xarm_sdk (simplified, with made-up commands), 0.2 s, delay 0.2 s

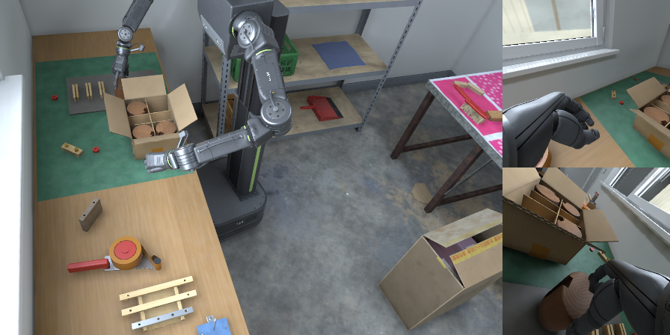R 397 -339 132, 0 0 -100, 64 77 0, 65, tips 9 -4 104, 17 35 53, 3 111 99, -9 32 50, -18 32 45. L 474 321 302, -19 -54 -82, -94 34 0, 7, tips 17 -29 105, 18 -49 105, 3 -49 105, -11 -50 102, -23 -57 92. Base. Camera 730 1180 1336, -39 -52 -76, -87 48 12
right.set_servo_cartesian([396.9, -339.3, 132.1, 179.8, 0.0, 140.2])
right.set_gripper_position(682)
right.move_thumb(9.3, -4.0, 104.3)
right.move_index(16.9, 35.2, 53.3)
right.move_middle(3.0, 111.4, 98.6)
right.move_ring(-8.6, 31.5, 49.6)
right.move_little(-17.7, 31.9, 45.3)
left.set_servo_cartesian([474.2, 321.3, 301.9, -179.7, -35.1, -110.0])
left.set_gripper_position(79)
left.move_thumb(17.2, -28.9, 104.9)
left.move_index(17.9, -49.1, 105.4)
left.move_middle(3.3, -48.8, 105.5)
left.move_ring(-10.9, -50.2, 101.9)
left.move_little(-23.3, -57.0, 91.7)
base.move(0.0, 0.0, 0.0)

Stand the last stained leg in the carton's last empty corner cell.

right.set_servo_cartesian([396.9, -339.4, 119.6, 179.8, 0.0, 140.2])
right.set_gripper_position(679)
right.move_thumb(9.3, -3.9, 104.3)
right.move_index(16.9, 34.6, 53.8)
right.move_middle(3.1, 111.6, 98.5)
right.move_ring(-8.3, 31.0, 49.6)
right.move_little(-17.0, 31.3, 45.7)
left.set_servo_cartesian([473.9, 321.4, 302.0, -179.7, -35.1, -110.0])
left.set_gripper_position(85)
left.move_thumb(17.2, -28.8, 104.9)
left.move_middle(3.2, -49.1, 105.4)
left.move_ring(-10.9, -50.0, 101.8)
left.move_little(-23.3, -56.9, 91.7)
base.move(-0.2, 0.1, 0.0)
